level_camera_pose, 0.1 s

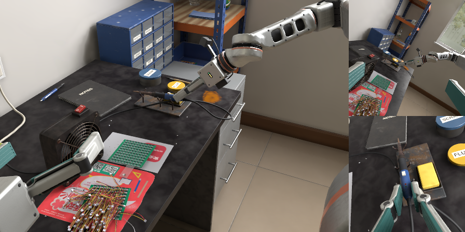R 24 559 997, -67 70 25, 44 10 89, 19. L -177 322 426, 25 7 97, 93 -28 -22, 144. Camera 629, 0 54 84, 100 -1 0
R506640499433570525544510589019 L456581356525507597593472478144

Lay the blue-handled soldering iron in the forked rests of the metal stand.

R506640499433570525544510589046
